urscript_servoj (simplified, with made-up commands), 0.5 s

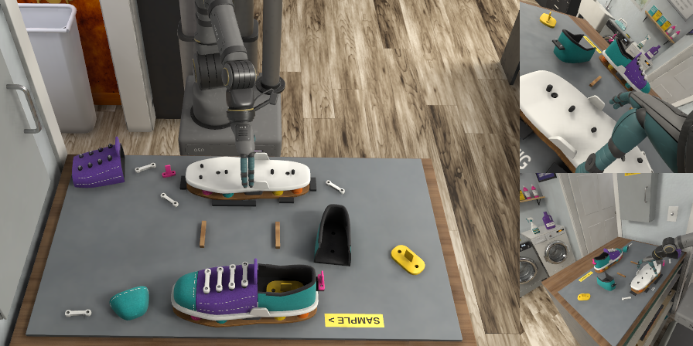R joints -13 -19 5 133 -11 32 27, 393 103 939, -3 6 -100, 100 0 -3, 81, tips 13 -19 99, 18 98 99, 4 99 100. Torso joints 441. Base. Camera 1359 125 1997, -67 0 -75, -1 100 1
servoj([-0.2216, -0.3325, 0.0873, 2.3129, -0.1940, 0.5623, 0.4704])
rq_move(0)
set_thumb([0.013, -0.019, 0.099])
set_index([0.018, 0.098, 0.099])
set_middle([0.004, 0.099, 0.100])
set_torso([0.441])
set_base([0.000, 0.000, 0.0000])

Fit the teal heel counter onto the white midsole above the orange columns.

servoj([-0.3928, -0.1043, -0.0293, 1.9770, 0.0122, 0.6442, -0.0785])
set_thumb([0.013, -0.008, 0.104])
set_index([0.018, 0.090, 0.103])
set_middle([0.004, 0.091, 0.104])
set_base([0.000, 0.000, 0.0001])
